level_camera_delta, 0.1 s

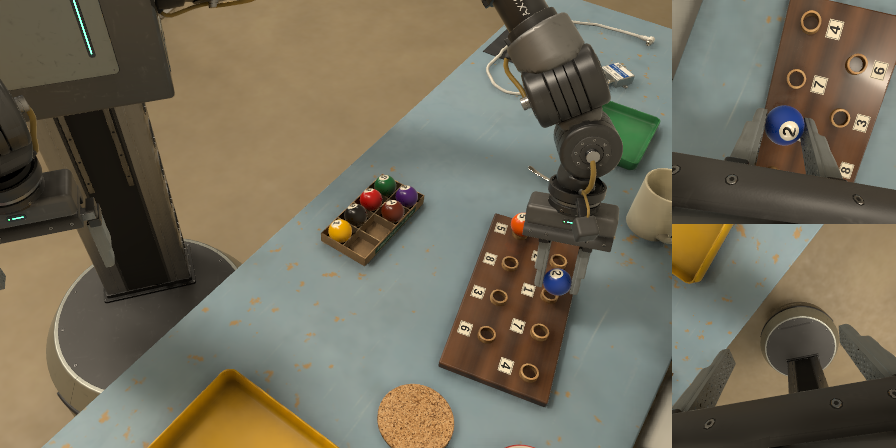R -323 559 435, 0 100 0, -96 0 -28, 110. L 312 696 517, 1 95 -31, -91 14 38, 36. Camera 1554, 0 75 67, 100 0 0

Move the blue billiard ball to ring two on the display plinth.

R501500500500500500500 L523503551500500501490
